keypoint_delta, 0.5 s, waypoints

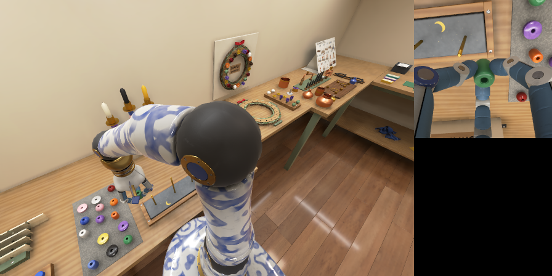R -242 535 275, -2 100 1, -100 -2 -3, 16, tips 0 -15 145, 15 8 146, -14 8 146. Base. Camera 683, 0 69 72, 100 0 0

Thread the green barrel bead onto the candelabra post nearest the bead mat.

R526487520510501503496501495t500527483i465481470m536481469 B500500500
